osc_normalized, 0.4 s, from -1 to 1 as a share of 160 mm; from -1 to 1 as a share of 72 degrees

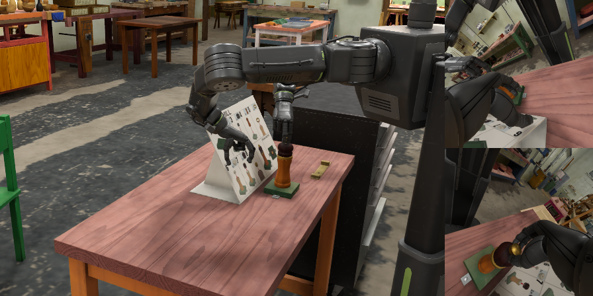R 397 107 186, 0 0 -100, -79 62 0, 20, tips 13 23 105, 20 56 106, 6 55 106, -8 34 56, -18 33 50. L 384 301 151, -10 -8 -99, 38 92 -11, 50, tips 12 -8 105, 20 -70 105, 5 -71 105, -8 -34 56, -18 -33 51. Base. Camera -707 1139 690, 77 -54 -34, -57 -82 4

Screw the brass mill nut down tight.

[0.000, -0.005, 0.002, 0.003, 0.000, 0.005, 0.93, 0.006, 0.048, -0.027, -0.005, 0.010, -0.007, -0.006, 0.008, -0.016, 0.000, 0.000, -0.022, 0.005, 0.000, -0.013, -0.001, -0.003, 0.001, 0.000, 0.000, 0.000, -0.25, 0.000, 0.000, 0.000, 0.000, 0.000, 0.000, 0.000, 0.000, 0.000, 0.000, 0.000, 0.000, 0.000, 0.000, 0.000, 0.000, 0.000, 0.000]
